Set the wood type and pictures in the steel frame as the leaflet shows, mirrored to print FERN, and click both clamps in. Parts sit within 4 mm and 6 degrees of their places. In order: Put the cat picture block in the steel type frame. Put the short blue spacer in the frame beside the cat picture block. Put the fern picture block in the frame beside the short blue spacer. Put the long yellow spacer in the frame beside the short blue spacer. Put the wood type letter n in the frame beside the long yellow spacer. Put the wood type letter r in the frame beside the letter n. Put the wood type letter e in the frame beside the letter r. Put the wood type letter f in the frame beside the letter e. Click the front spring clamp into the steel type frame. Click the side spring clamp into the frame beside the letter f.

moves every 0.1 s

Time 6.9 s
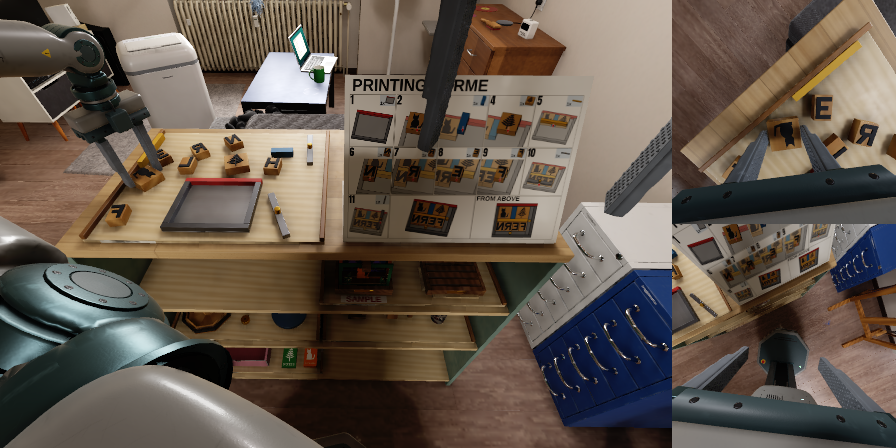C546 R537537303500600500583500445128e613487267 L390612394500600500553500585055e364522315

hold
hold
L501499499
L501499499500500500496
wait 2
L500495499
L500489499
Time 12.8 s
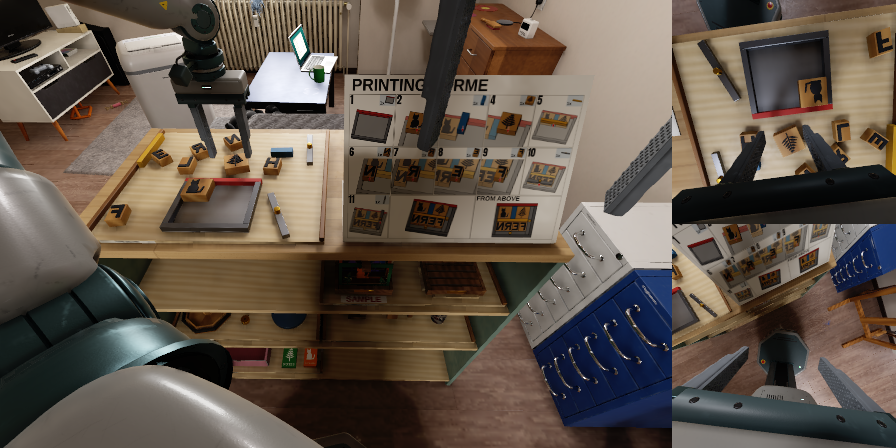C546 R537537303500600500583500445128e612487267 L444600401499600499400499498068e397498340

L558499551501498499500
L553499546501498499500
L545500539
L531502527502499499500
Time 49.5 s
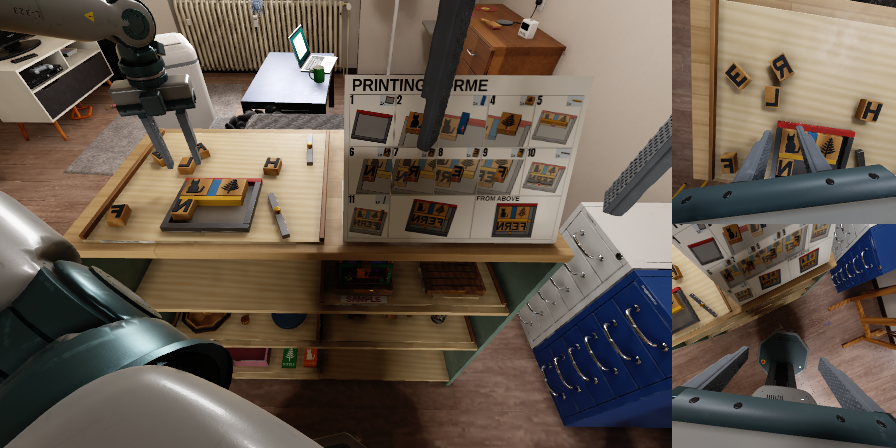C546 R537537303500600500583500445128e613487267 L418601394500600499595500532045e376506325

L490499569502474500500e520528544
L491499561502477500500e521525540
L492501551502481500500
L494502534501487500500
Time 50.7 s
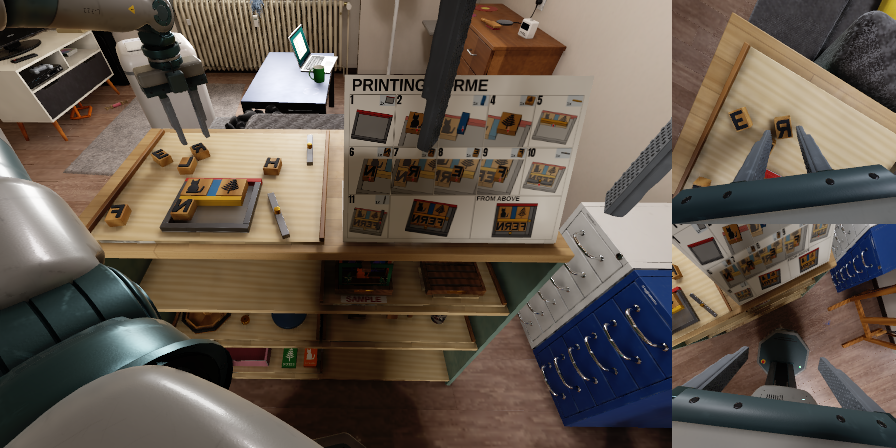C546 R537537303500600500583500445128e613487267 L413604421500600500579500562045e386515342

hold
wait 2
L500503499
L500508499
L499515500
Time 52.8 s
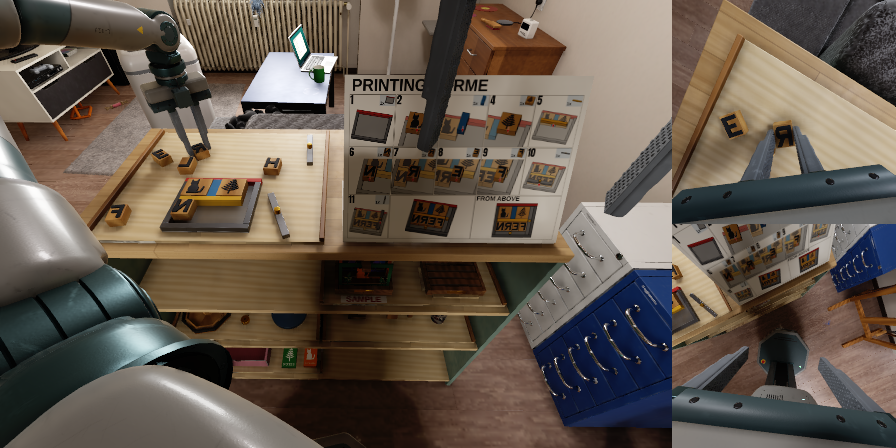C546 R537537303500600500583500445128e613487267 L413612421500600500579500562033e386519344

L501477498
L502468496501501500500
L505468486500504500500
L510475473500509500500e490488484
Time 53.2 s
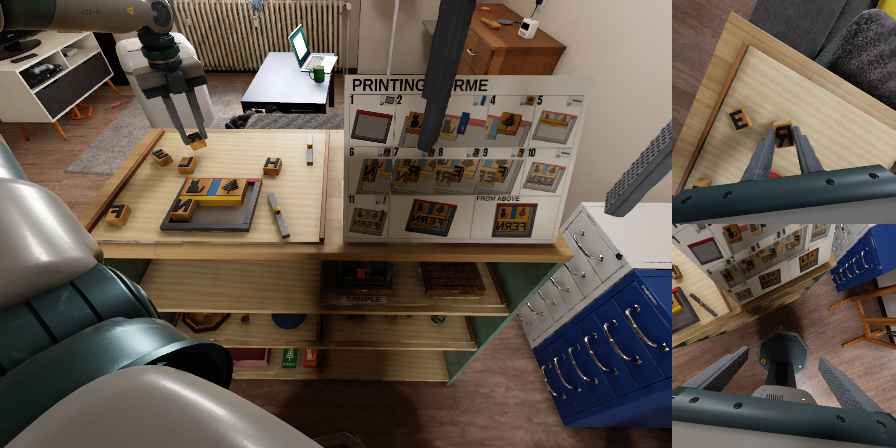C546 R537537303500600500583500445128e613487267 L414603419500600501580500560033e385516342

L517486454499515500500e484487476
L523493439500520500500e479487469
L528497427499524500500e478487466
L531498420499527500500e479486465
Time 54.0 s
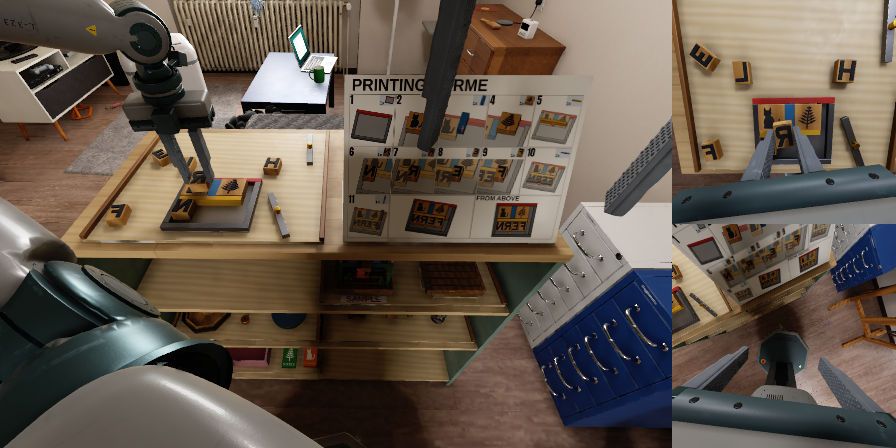C546 R537537303500600500583500445128e612487268 L432600375500600502599500510033e374505320

L515503458498514500500
L509505476499508500500
L504507489
L502507496
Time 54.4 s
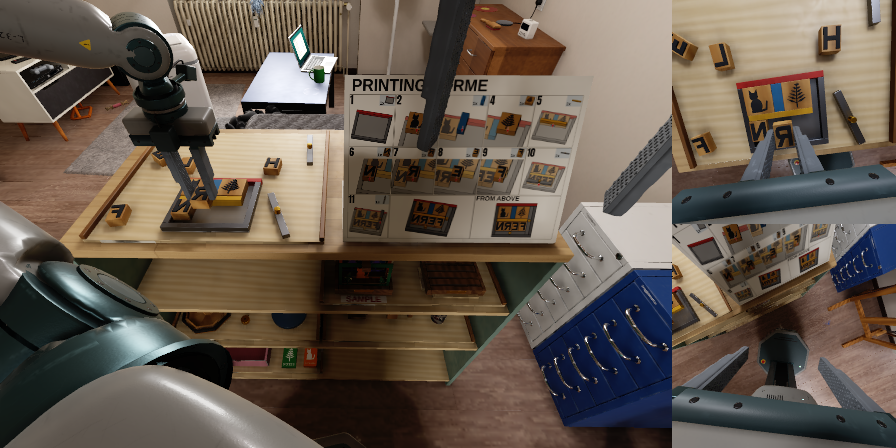C546 R537537303500600500583500445128e612487268 L435603367500600500600500500033e373504318

L501505498
L501503499
hold
hold
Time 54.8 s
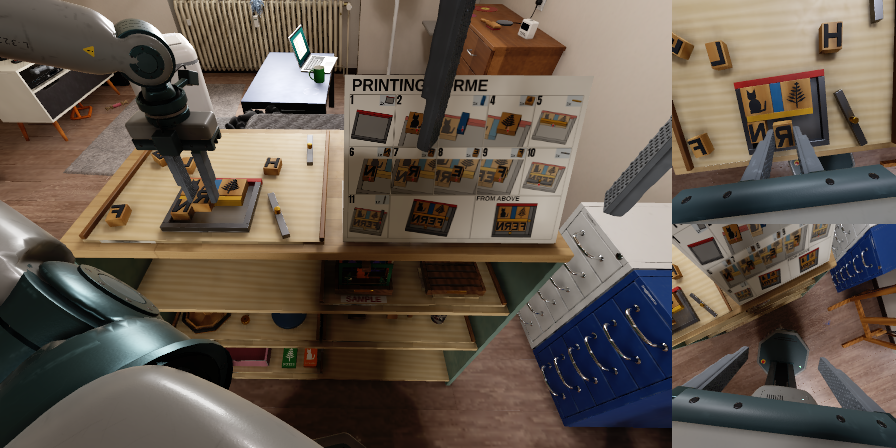C546 R537537303500600500583500445128e612487268 L435604367500600500600500500033e373505318

hold
L499503499
L499508499
L499514499
L499516499
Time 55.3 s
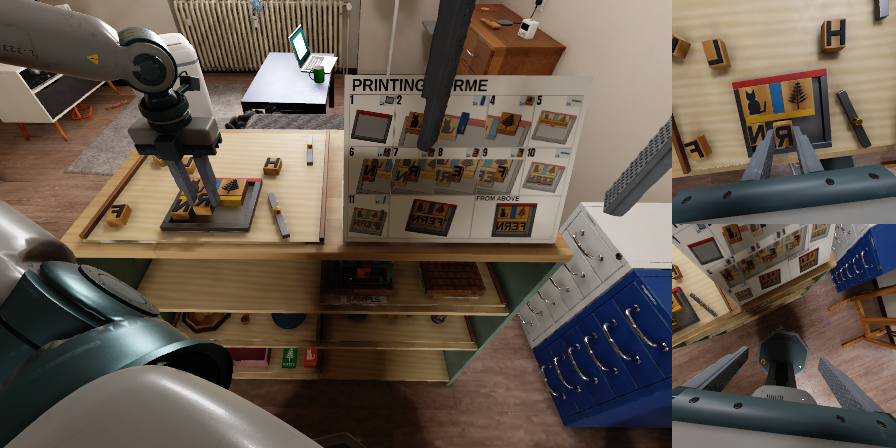C546 R537537303500600500583500445128e612487268 L435607367500600500600500500033e373506319

L500515498
L500511499
L501505500
L500502502
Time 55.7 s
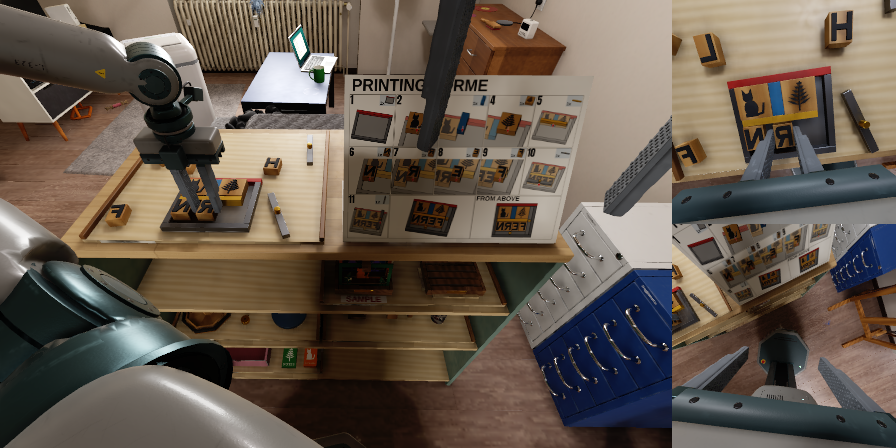C546 R537537303500600500583500445128e612487268 L435611367500600500600500500033e372509321

hold
L500499501500500500510
L501499500500500500504
L502498499
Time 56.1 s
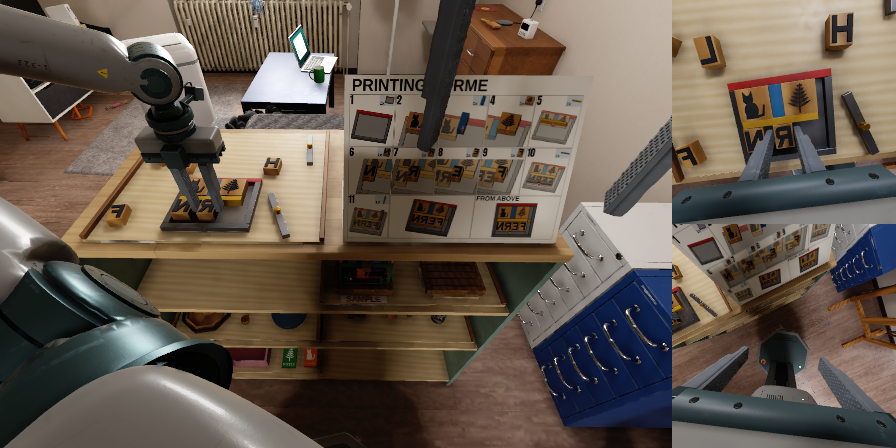C546 R537537303500600500583500445128e613487268 L435611368500600500600500500037e372509322

L502496498500500505500
L501494498500500510500e515495518
L500494498500500515500
L499494498501500515500
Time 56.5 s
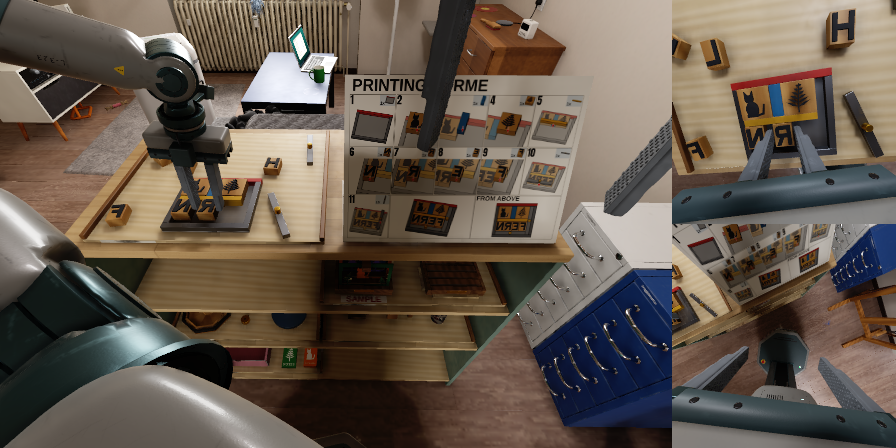C546 R537537303500600500583500445128e613487268 L435610368488599500599512500037e376508326

L496495498501500511500
L491497498
L488498498
L488499499
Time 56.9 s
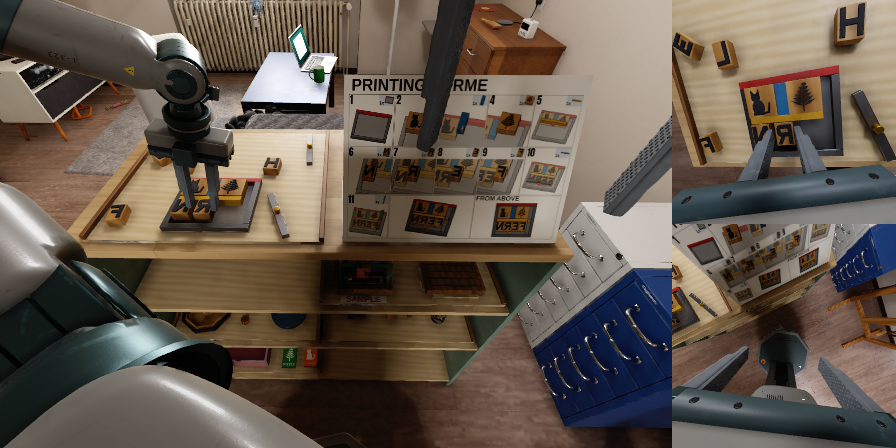C546 R537537303500600500583500445128e612487268 L432609367481598500598519500037e379506329

L491499499
L494499499
L497498499
hold
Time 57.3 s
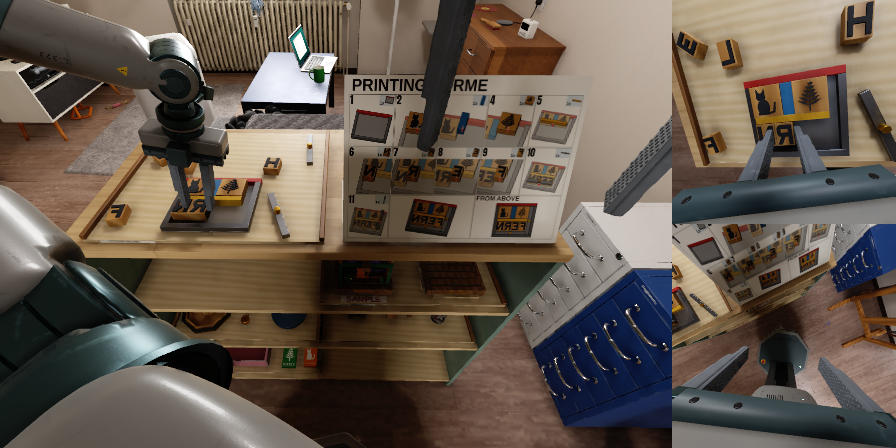C546 R537537303500600500583500445128e612487267 L431609367481598501598519500037e378505327

L500499499
L501499499
L502499499
hold
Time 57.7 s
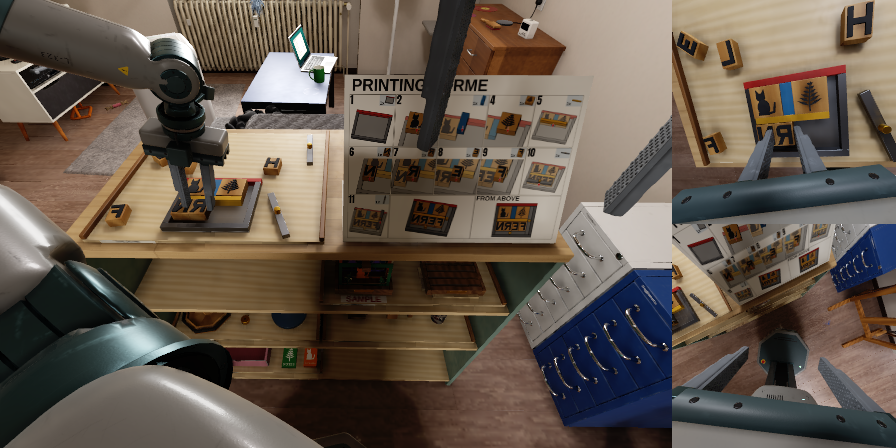C546 R537537303500600500583500445128e612487268 L431609368481598500598519500037e378506327

hold
hold
L500495498
L500491498
L499482500
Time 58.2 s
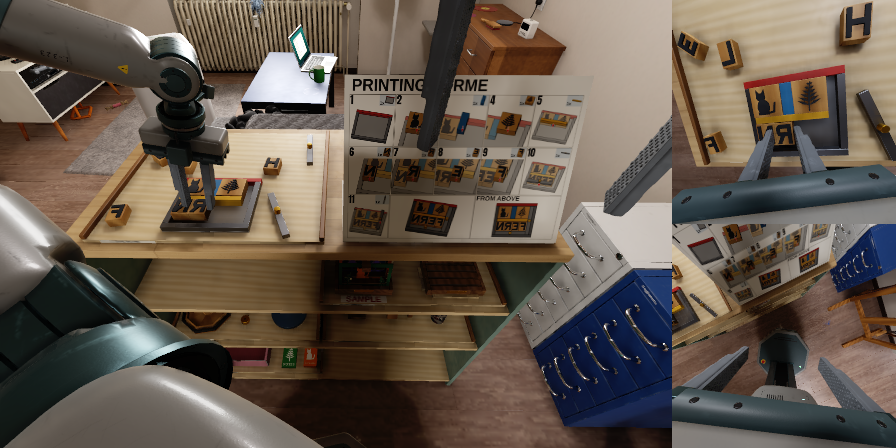C546 R537537303500600500583500445128e612487267 L431608367481598501598519500037e378505327

L497476503500498500500
L488476513501492499500
L477482526502486497506
L464490541504478495500
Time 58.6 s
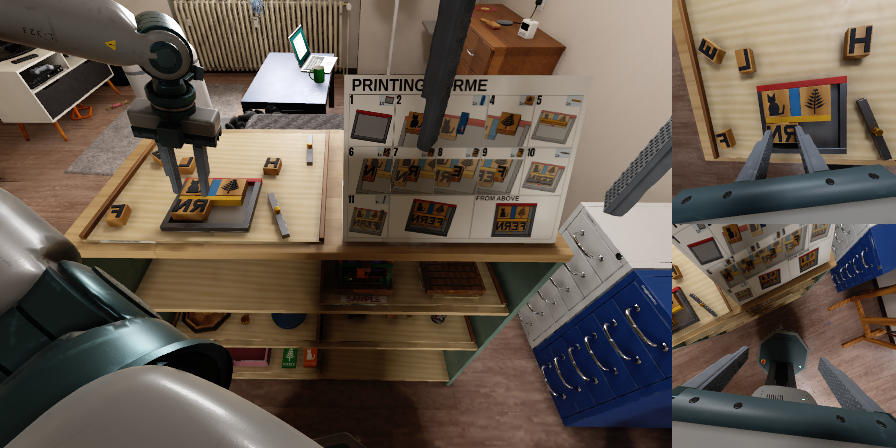C546 R537537303500600500583500445128e612487268 L427601372482598500598518507043e377502323

L455496553504472493500
L449498561505468493500e492516502
L446499563504466493500e496519510
L446499564504465494500
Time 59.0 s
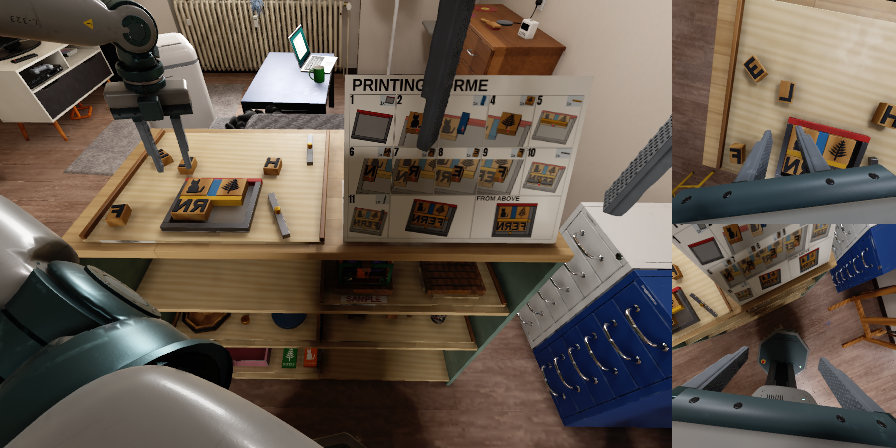C546 R537537303500600500583500445128e613487268 L412601390491600499591508541043e374507322

L447499562503466494500
L453499555502470494500
L461500544502476495500
L474502529502484497500
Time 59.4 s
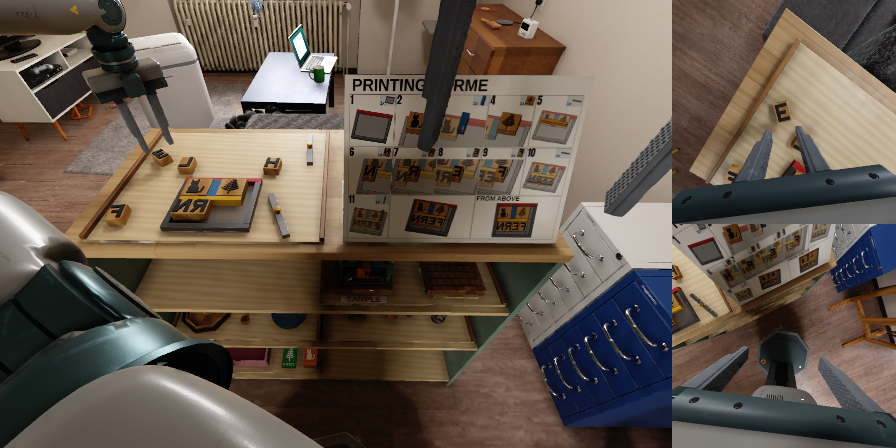C546 R537537303500600500583500445128e613487267 L395601410499600499571501570043e374517329

L486504515501491499500
L495505505
L499506500501499501500
L500504499
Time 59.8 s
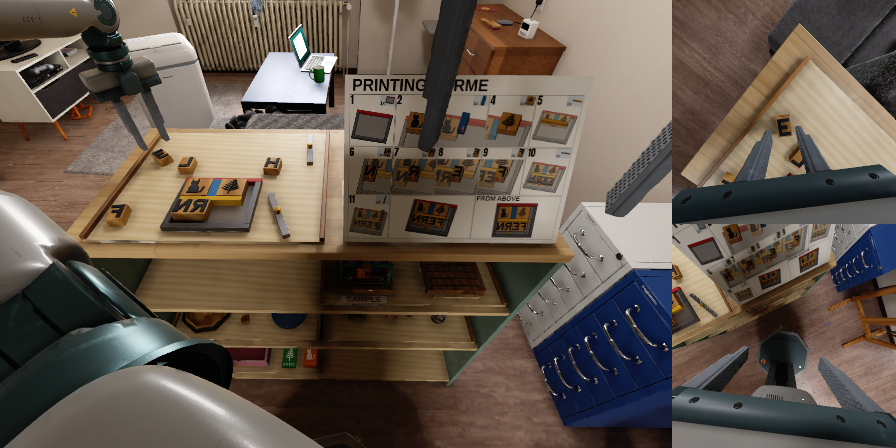C546 R537537303500600500583500445128e613487267 L392603414501600500565500576043e374520331

L500502499
hold
hold
L500499498
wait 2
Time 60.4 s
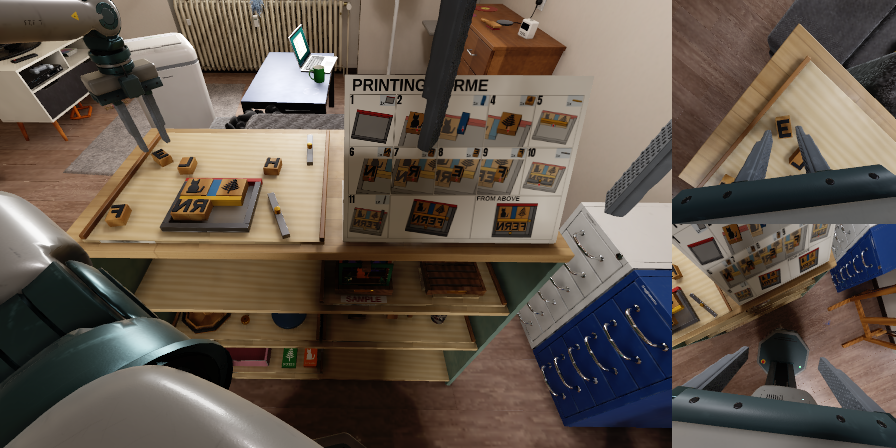C546 R537537303500600500583500445128e613487267 L392604414500600500565500576043e374520331

L500504499
L500509499
L500515499
L499517499
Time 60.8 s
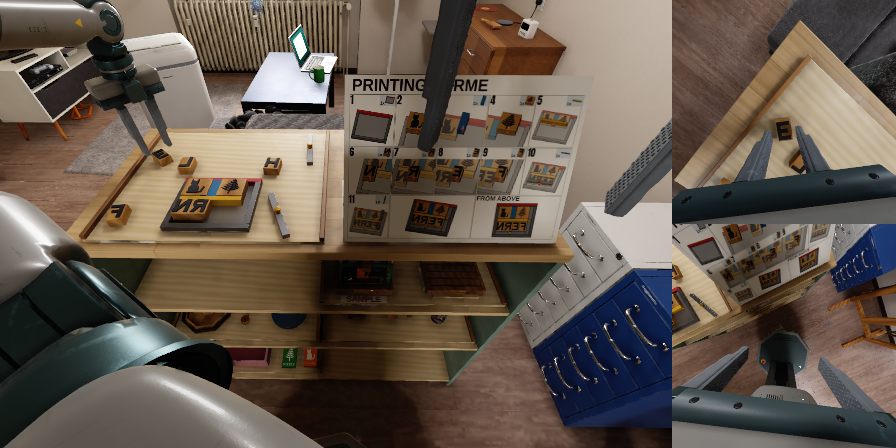C546 R537537303500600500583500445128e613487267 L392607414500600500565500576043e374522332

L500517499
L500513499
L500508498
L500504498
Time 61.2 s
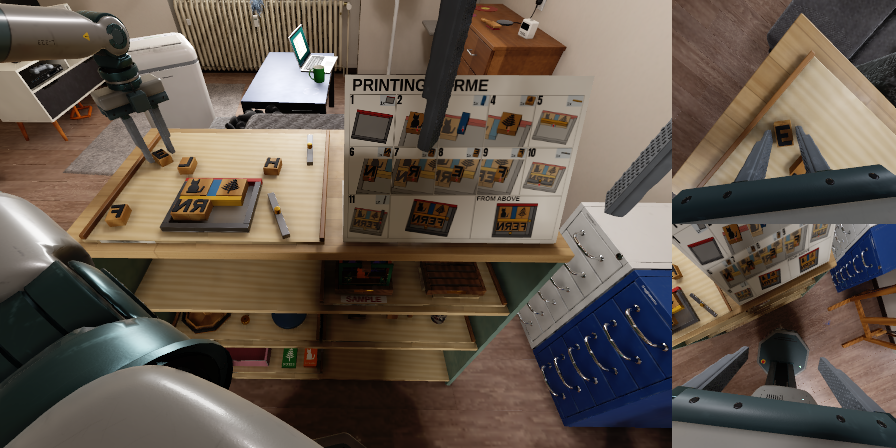C546 R537537303500600500583500445128e613487267 L391612414500600500565500576043e374524332

hold
hold
L500499499500500500484
hold
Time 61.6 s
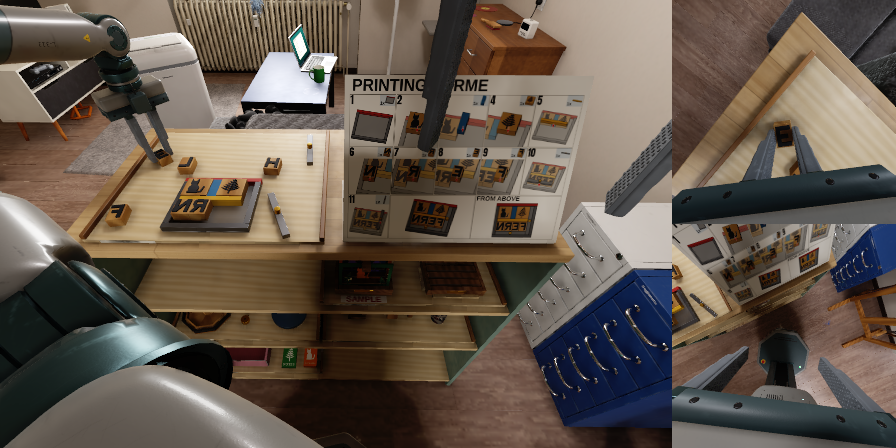C546 R537537303500600500583500445128e613487267 L391612414500600500565500576030e374525333

hold
hold
L501498498500500500496
hold
hold
L500499498
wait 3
L500494498
L500488498
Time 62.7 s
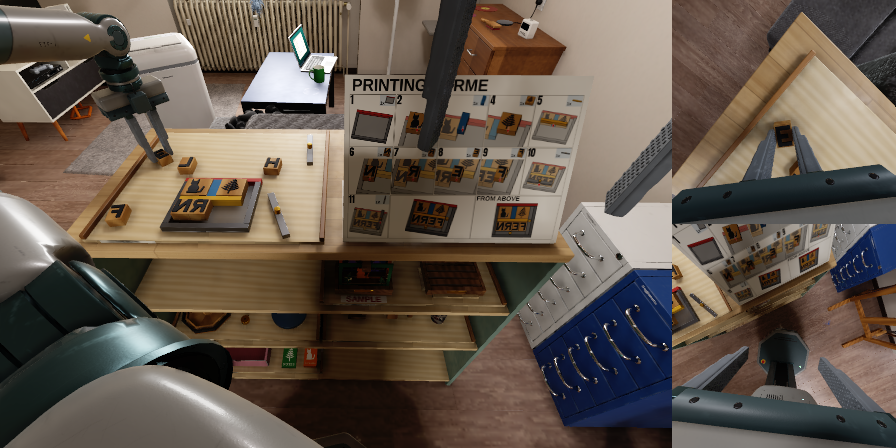C546 R537537303500600500583500445128e613487267 L391612414500600500565500576030e374525333

L500476498
L502468496500498500500
L508468491500490500500
L516475484500480500500e506471492
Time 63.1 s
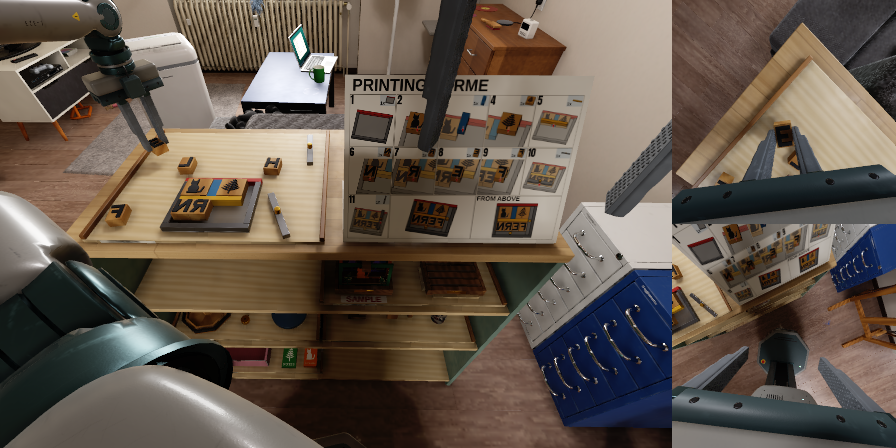C546 R537537303500600500583500445128e613487267 L393603413500600500561500579030e374520331

L527486473500466500500e509462489
L537492464500454500500e513454486
L543497457500446500500
L546498455500442499500
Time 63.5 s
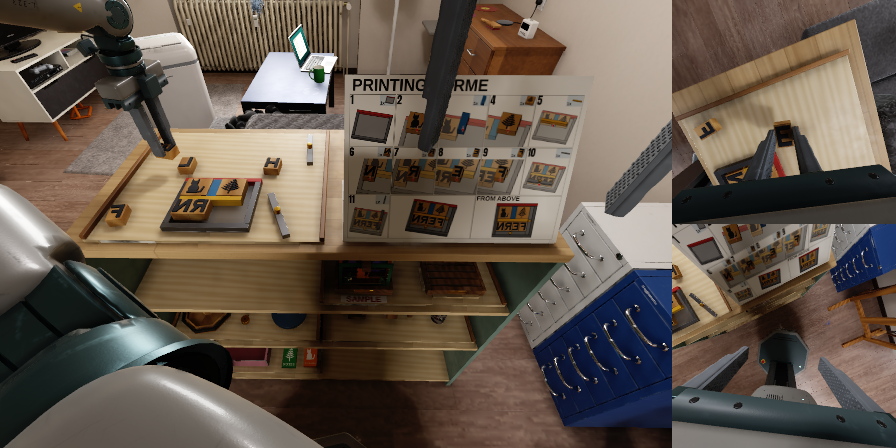C546 R537537303500600500583500445128e613487267 L405600402499600500513500599030e378505326

L547499454500440499500
L548499453500439499500e532451491
L549499452500438499500e541448493
L551499451500436499500e550446495
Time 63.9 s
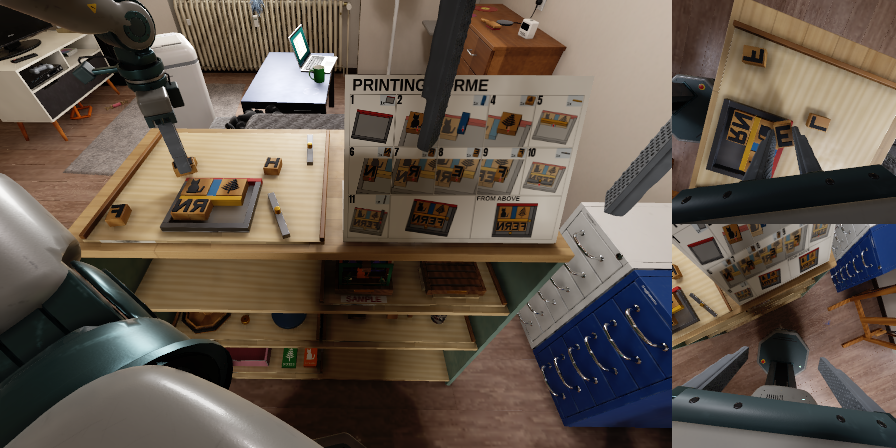C546 R537537303500600500583500445128e613487267 L421601387499600500445499584030e388488323

L552498451500435499500e558448497
L552498451500435499500e567449498
L547499455500441499500e559460498
L540500462500449499500e540476498
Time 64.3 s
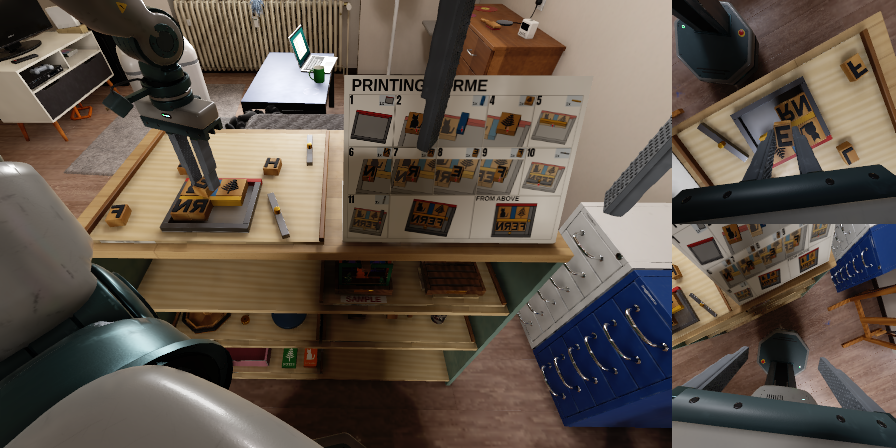C546 R537537303500600500583500445128e612487268 L437601372499600500404499526030e409471321

L529503472500464499500e517491500
L517505483500478499500e503501503
L508507491500490499500e497505506
L503507497e494508508
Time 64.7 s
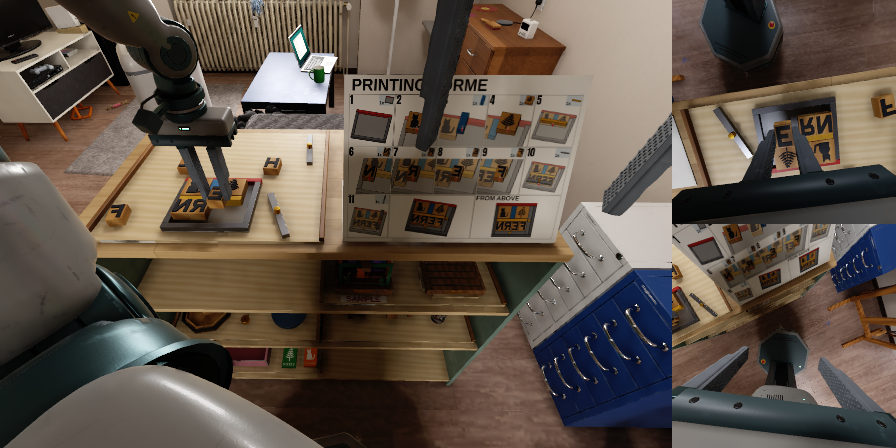C546 R537537303500600500583500445128e612487268 L443602366500600500400500500030e414468321

L502506498e493508507
Le491508506
L500501498
L500500499
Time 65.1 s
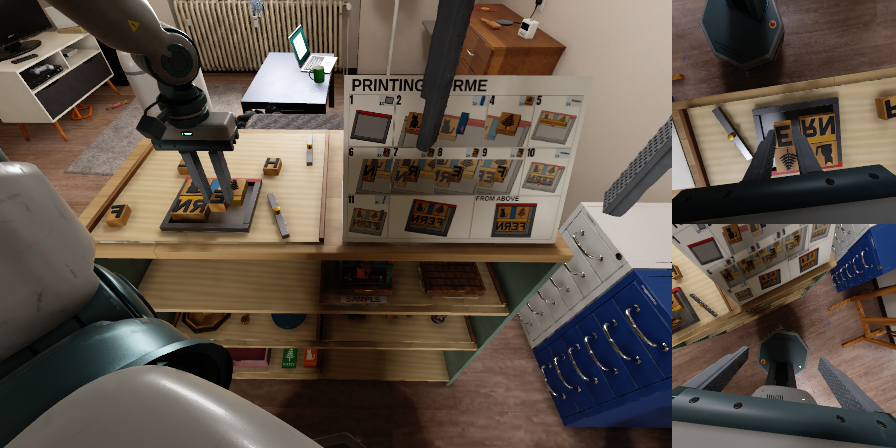C546 R537537303500600500583500445128e612487268 L443604366500600500400500500030e411471323

hold
hold
hold
L500503499e497505504
L499508499e494509508
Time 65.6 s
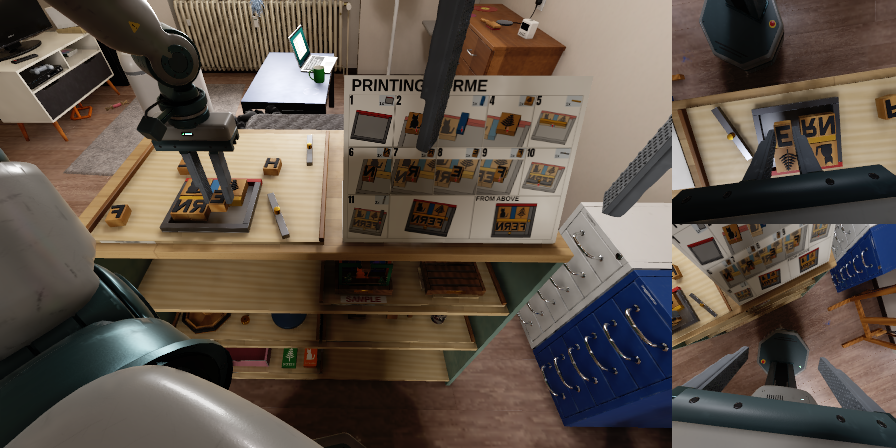C546 R537537303500600500583500445128e612487268 L443605367500600500400500500030e410471323

L499514499e490515512
L499516499e488517514
L500515499e488517513
L500511499e489514510
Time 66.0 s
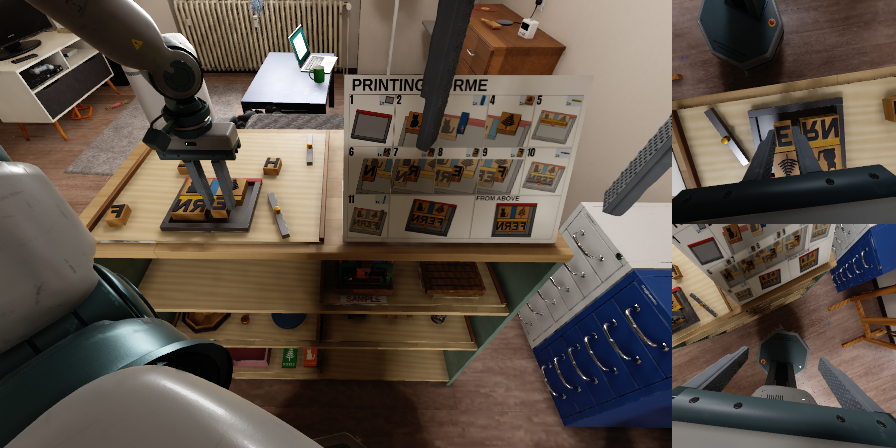C546 R537537303500600500583500445128e612487268 L443610367500600500400500500030e407476327

L501506500501500500500e490512507
L501502502e490511505
hold
L500499501500500500510
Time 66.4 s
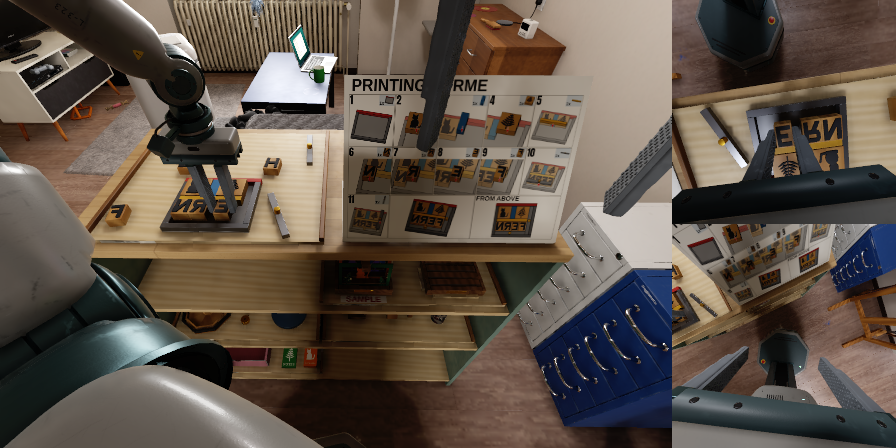C546 R537537303500600500583500445128e612487268 L443612367500600500400500500030e403479328

L500499500500500500505e495505502
L501498499500500501500e494506502
L501496499500500505500e502504506
L501494498500500510500e513500511
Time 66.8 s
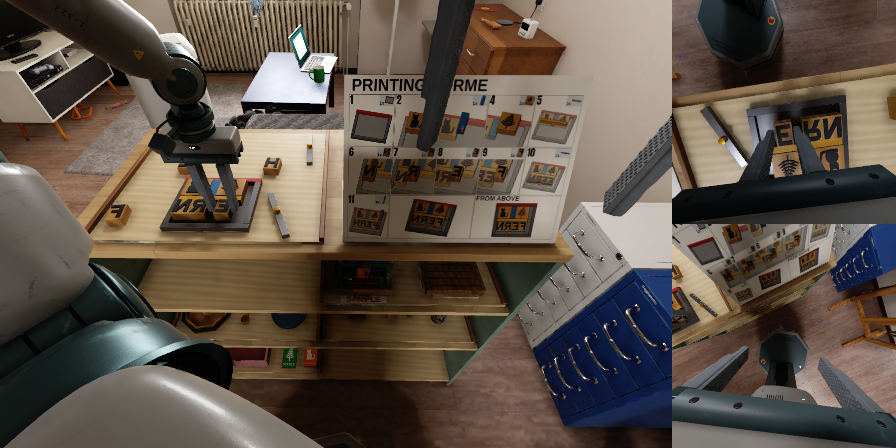C546 R537537303500600500583500445128e612487268 L443611368499600500400499500035e402481328

L500493498500500515500e522498516
L499493498500500516500e523499518
L496495499501500511500e510504512
L491497499e494508504
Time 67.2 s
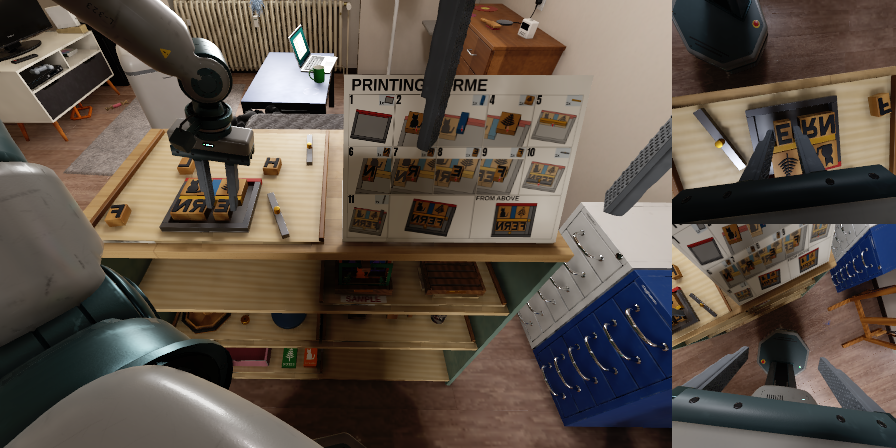C546 R537537303500600500583500445128e612487267 L443609367482598500402482500035e408480333

L488499498e482512499
L487499498e479513497
L490499499500500500500e481514499
L494499499e485513500
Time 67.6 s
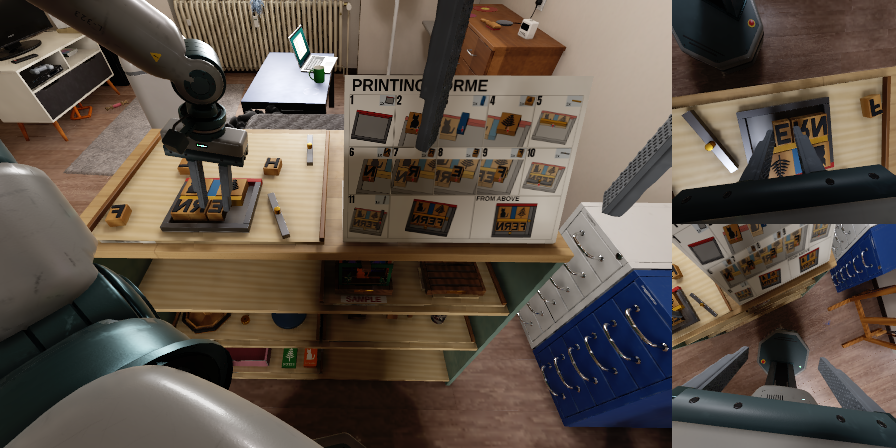C546 R537537303500600500583500445128e612487268 L439609367482598500402482500035e402484332

Le491509502
hold
hold
L502499498
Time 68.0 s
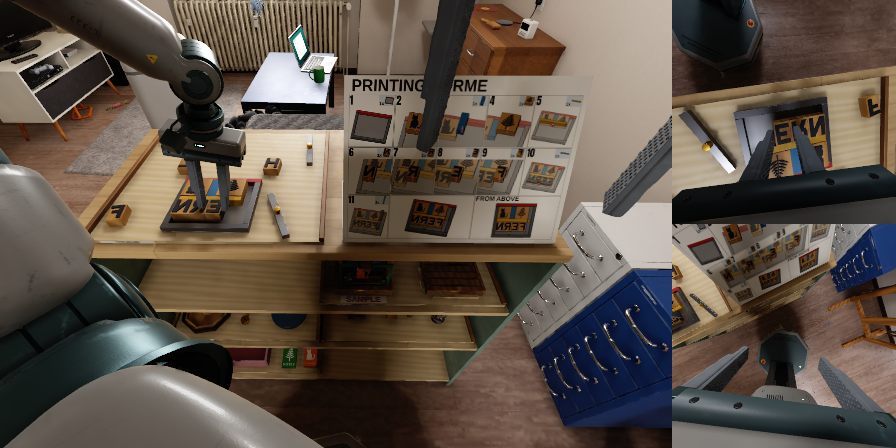C546 R537537303500600500583500445128e612487268 L438610367481598500402481500035e399486332

hold
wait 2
L500498499
hold
hold
